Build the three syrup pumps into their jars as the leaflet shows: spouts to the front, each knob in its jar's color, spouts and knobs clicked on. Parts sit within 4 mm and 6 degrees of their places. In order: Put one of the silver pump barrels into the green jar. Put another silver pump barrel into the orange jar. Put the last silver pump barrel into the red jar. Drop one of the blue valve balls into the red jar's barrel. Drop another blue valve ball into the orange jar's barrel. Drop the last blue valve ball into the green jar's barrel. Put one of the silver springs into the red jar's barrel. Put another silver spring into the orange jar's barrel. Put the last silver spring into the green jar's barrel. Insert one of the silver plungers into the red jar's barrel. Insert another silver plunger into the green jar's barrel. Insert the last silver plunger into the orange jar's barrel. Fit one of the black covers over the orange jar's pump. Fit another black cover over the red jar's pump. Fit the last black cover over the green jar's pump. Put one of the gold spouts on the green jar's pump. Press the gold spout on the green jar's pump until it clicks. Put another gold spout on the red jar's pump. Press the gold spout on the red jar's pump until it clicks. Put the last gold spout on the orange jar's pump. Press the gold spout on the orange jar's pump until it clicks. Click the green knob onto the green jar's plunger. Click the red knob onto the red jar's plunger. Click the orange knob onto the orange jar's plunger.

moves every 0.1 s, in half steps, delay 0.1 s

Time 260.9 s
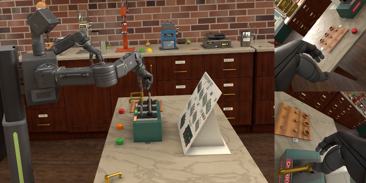C514 R503621718500600499560501580027t513520604i520559605m505559606r492534556l482533550e462582630 L431603815501600500404501526033t512483605i520438605m505438605r492466555l482467550e344591838

R500478497t500501500
R497478497
hold
R496494499
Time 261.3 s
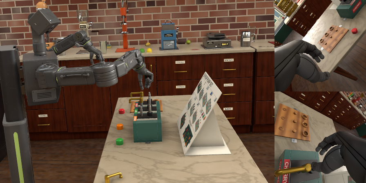C514 R504619718500600500560500580026t513520604i520559605m505559606r492534556l482533550e462582629 L431603815501600500404501526033t512483605i520438605m505438605r492466555l482467550e344591838

Re500490503
hold
hold
hold
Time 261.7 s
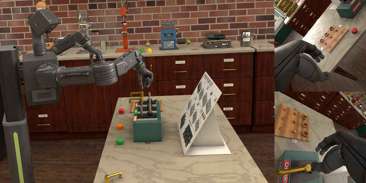C514 R503618718500600500560500580026t513520604i520559605m505559606r492534556l482533550e461580629 L431603815500600500404500526033t512483605i520438605m505438605r492466555l482467550e344591838

hold
R497478491501502501500t500498500i500502500m500502500
R495460480501506501500
R488456445500518500500
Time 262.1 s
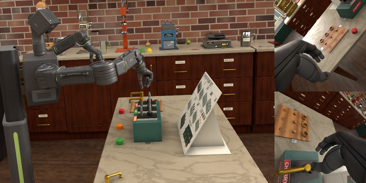C514 R503617717500600500560500580028t513519604i520560605m505560606r492534556l482533550e461580629 L431603815500600500404500526033t512483605i520438605m505438605r492466555l482467550e344591838

R478468408500530500500
R471486378500540500500
R467502362500546500500
R467516357499548501500
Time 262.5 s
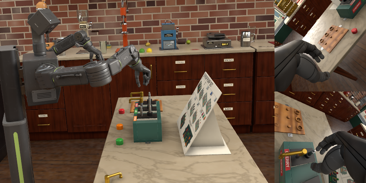C514 R500612703500600501573499569030t513518604i520561605m505561606r492534556l482533550e455579619 L431603815501600500404501526033t512483605i520438605m505438605r492466555l482467550e344592838

R467526357499550501500
R466532358499550501500
R464532359499548501500
R466532358499548501500
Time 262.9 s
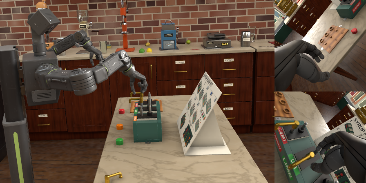C514 R495616680500600501589499546030t513518604i520561605m505561606r492534556l482533550e442582603 L431603815500600500404500526033t512483605i520438605m505438605r492466555l482467550e344591838

R466534358499548501500
R466534358499548501500
R466534358499548501500
R466534358499548501500
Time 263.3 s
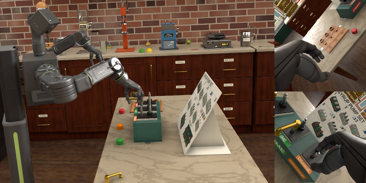C514 R489622656500600501598499520030t513518604i520561605m505561606r492534556l482533550e424587592 L431603815500600500404500526033t512483605i520438605m505438605r492466555l482467550e344591838

R466534358499550501500e390524470 Le499500499
R464534359499550501500e393524478
R466532361499550501500e400524485
R466534361499548501500e405510491
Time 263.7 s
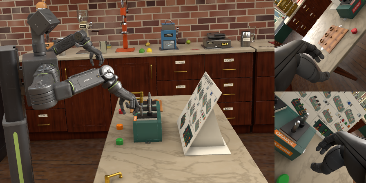C514 R484627633500600501600500492030t513518604i520561605m505561606r492534556l482533550e405591586 L431603815500600500404500526033t512483605i520438605m505438605r492466555l482467550e344591838

R467534359499548501500e412498496
R466532358499548501500
R466532358499548501500
R464532359497548500500
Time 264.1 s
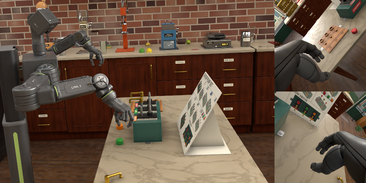C514 R479633610499600501594501466030t513518604i520561605m505561606r492534556l482533550e390592585 L431603815500600500404500526033t512483605i520438605m505438605r492466555l482467550e344591838

R464532359497548500500
R464532359497550500500e462506506
R467532359500550500500e469510505
R467534359500548500500
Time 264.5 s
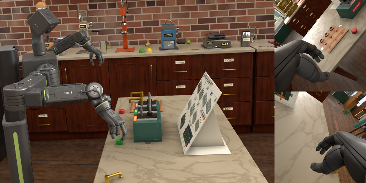C514 R473638587499600501581501441030t513518604i520561605m505561606r492534556l482533550e380591586 L431603815501600500404501526033t512483605i520438605m505438605r492466555l482467550e344591838

R467534359499548499500
R467532365497546500500
R470530374497544500500
R474524395497538500500e514506497
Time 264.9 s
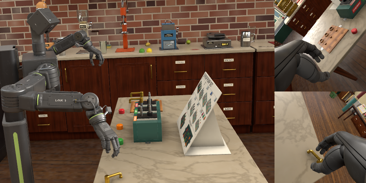C514 R468644564500600501562501422030t513518604i520561605m505561606r492534556l482533550e378592587 L431603815501600500404500526033t512483605i520438605m505438605r492466555l482467550e344591838

R482518420497528500500e510508499
R488510453497516500500
hold
hold
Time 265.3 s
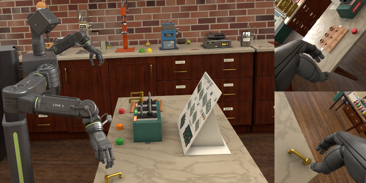C514 R465647551500600501549501413030t513518604i520561605m505561606r492534556l482533550e379593586 L431603815501600500404500526033t512483605i520438605m505438605r492466555l482467550e344591838

R500498500500502500500
R500498500
hold
hold
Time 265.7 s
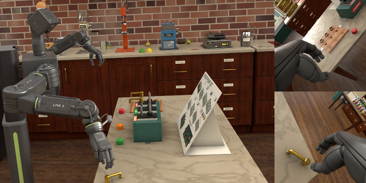C514 R465647551500600501549501413030t513518604i520561605m505561606r492534556l482533550e379593586 L431603815500600500404500526033t512483605i520438605m505438605r492466555l482467550e344591838

R499516501
R497532503499498499500
R496552501
R497560500
R497558500
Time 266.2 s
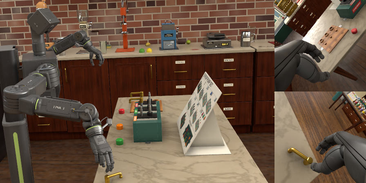C514 R465651551500600500549500413030t513518604i520561605m505561606r492534556l482533550e380593586 L431603815501600500404500526033t512483605i520438605m505438605r492466555l482467550e344591838

R499548501
R499530501
hold
hold
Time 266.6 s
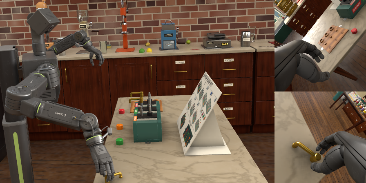C514 R465660551500600500549500413030t513518604i520561605m505561606r492534556l482533550e381594586 L431603815501600500404500526033t512483605i520438605m505438605r492466555l482467550e344591838

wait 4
R499498501
hold
hold
Rt500505500i500495500m500494500
hold
Rt500505500i500495500m500494500
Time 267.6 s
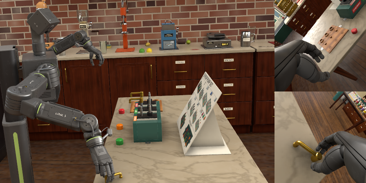C514 R464660551500600500549500413028t513519604i520560605m505560606r492534556l482533550e381594586 L431603815500600500404500526033t512483605i520438605m505438605r492466555l482467550e344591838

Rt500504500i500494500m500494499
Rt500504500i500495500m500494500
Ri500494500m500494500
Ri500494500m500495500
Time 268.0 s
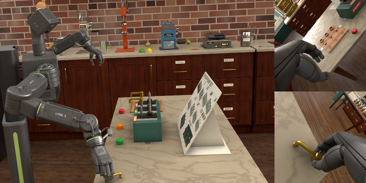C514 R464661551500600500549500413015t513525604i520552606m505552605r492534556l482533550e381594586 L431603815500600500404500526033t512483605i520438605m505438605r492466555l482467550e344591838

Ri499498499m500498499
Rt500508498i499498499m500498498r500500499l500500499
Rt501513496i499497498m500496497r500500497l500500498
Rt501514496i499495498l501500498
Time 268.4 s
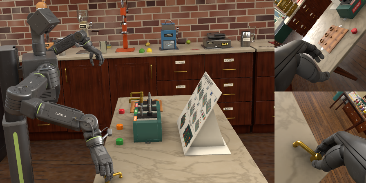C514 R464661551500600500549500413012t513525605i520551606m505550605r492534555l482533550e381594586 L431603815500600500404500526033t512483605i520438605m505438605r492466555l482467550e344591838

Ri499493498m499493497l501500498
Rr500500498l501500498
Rr500500498
Rm500494498r500500498l500500498
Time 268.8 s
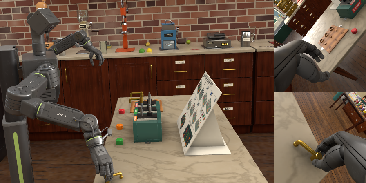C514 R464661551500600500549500413011t513526604i520550606m505549605r492534552l483533547e381594586 L431603815500600500404500526033t512483605i520438605m505438605r492466555l482467550e344591838

hold
R500496503500498500500r500500498l500500498
R503484514500490500500
R509472530500480500500
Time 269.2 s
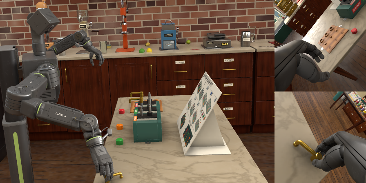C514 R465660552500600500550500413011t513526604i520550606m505549605r492534550l482533545e381594586 L431603815500600500404500526033t512483605i520438605m505438605r492466555l482467550e344591838

R516460557500462500500r500501498l500501499e480494502
R524452582500444500500e473494504
R529452600500432500500
R531452607500426500500
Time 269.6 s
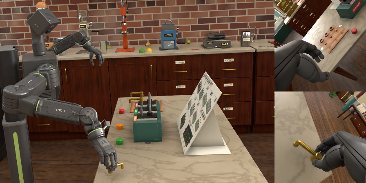C514 R468654561500600500568500427011t513526604i520550606m505549605r492534548l482534544e379593586 L431603815500600500404500526033t512483605i520438605m505438605r492466555l482467550e344591838

R532456611500424500500
R533458612500424500500r500501499l500501499
R533458612501424499500e511490497
R533458612503424500500e518496496
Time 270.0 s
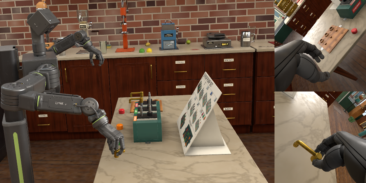C514 R474646581500600499594500466011t513526604i520550606m505549605r492535547l482535543e378590586 L431603815500600500404500526033t512483605i520438605m505438605r492466555l482467550e344591838

R533458612503422500500e528500495
R533460612501422501500e538498494
R533460612501422501500e547504494
R533460612501422499500
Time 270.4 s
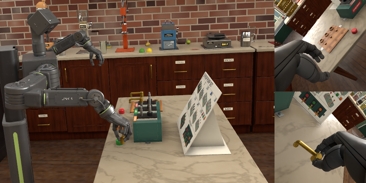C514 R479640597499600499600501504011t513526604i520550606m505549605r492535547l482535543e381590586 L431603815501600500404500526033t512483605i520438605m505438605r492466555l482467550e344591838

R533460612503422500500
R533458612503424500500
R533458612501424501500
R533458612501424499500
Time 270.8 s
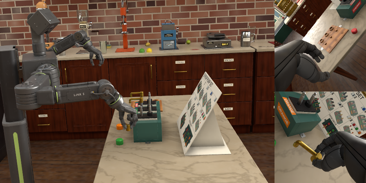C514 R485634616499600499589501546011t513526604i520550606m505549605r492535547l482535543e392590585 L431603815500600500404500526033t512483605i520438605m505438605r492466555l482467550e344591838

R533458612501422499500
R532460611503422500500
R530460612501424501500
R530460612501424501500
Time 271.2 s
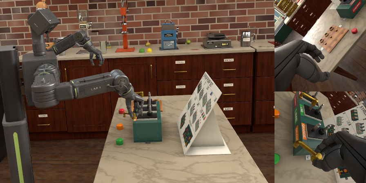C514 R490627634500600499560501580011t513526604i520550606m505549605r492535547l482535543e408589587 L431603815500600500404500526033t512483605i520438605m505438605r492466555l482467550e344591838

R531458609501426499500
R529460605501428499500
R524466588501440499500
R517474567500454500500
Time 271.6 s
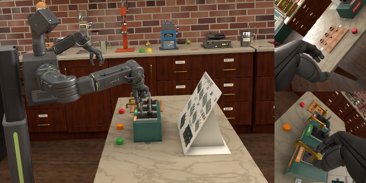C514 R497620654500600499518501598011t513526604i520550606m505549605r492535547l482535543e431587596 L431603815500600500404500526033t512483605i520438605m505438605r492466555l482467550e344591838

R508484540500474500500
hold
R500496506501496499500
hold
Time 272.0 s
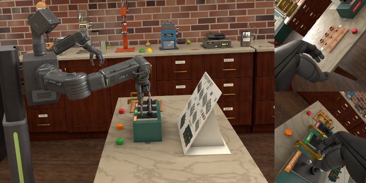C514 R498619659500600499507501600011t513526604i520550606m505549605r492535547l482535543e436586599 L431603815501600500404500526033t512483605i520438605m505438605r492466555l482467550e344591838

hold
hold
R499502499
R497506497501496499500e497494500
R496510496501494496500
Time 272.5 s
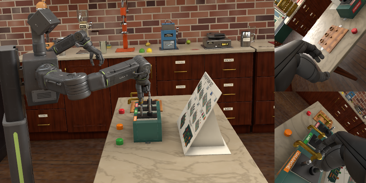C514 R498619659500600500506500600011t513526604i520550606m505549605r492535547l482535543e436586599 L431603815500600500404500526033t512483605i520438605m505438605r492466555l482467550e344591838

R496512496501492496500
R497514497501492496500
R499514499501492496500
R499514499
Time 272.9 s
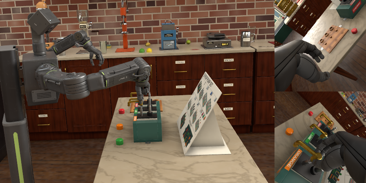C514 R498621658502600501502499600011t513526604i520550606m505549605r492535547l482535543e435586598 L431603815500600500404500526033t512483605i520438605m505438605r492466555l482467550e344591838

R499514499
R499514499
R497514500
R497512500
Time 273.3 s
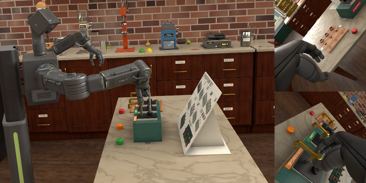C514 R498624658503600501500499600011t513526604i520550606m505549605r492535547l482535543e435586598 L431603815500600500404500526033t512483605i520438605m505438605r492466555l482467550e344591838

R497508500
hold
hold
hold
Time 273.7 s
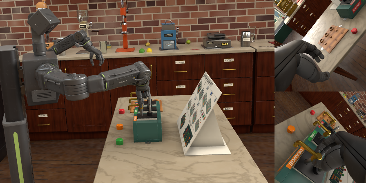C514 R498625658503600501500499600011t513526604i520550606m505549605r492535547l482535543e435587598 L431603815500600500404500526033t512483605i520438605m505438605r492466555l482467550e344591838

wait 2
Rt501506499i499496499m500497499
Rt499500500i500499500m500499500
Rt500499500i500501500m500501500
Rt500499500i500502500m500502500
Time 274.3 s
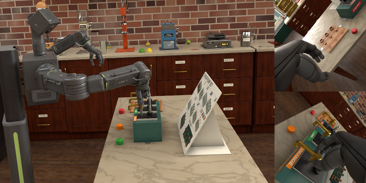C514 R498625658503600501500499600013t513525605i520551606m505550606r492535547l482535543e435587598 L431603815500600500404500526033t512483605i520438605m505438605r492466555l482467550e344591838

Rt500499500i500503500m500503500
Rt500498500i500503500m500503500
Rt500494500i500507500m500508500r500500502l500499503
Rt500496500r500499503
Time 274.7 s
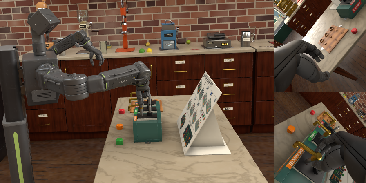C514 R498625658503600501500499600018t512523605i521554606m505553606r492535547l482535543e435587598 L431603815500600500404500526033t512483605i520438605m505438605r492466555l482467550e344591838

Ri499504500m500504500r500499506l500498505
Rl500500503
hold
Rr500500502l500500501
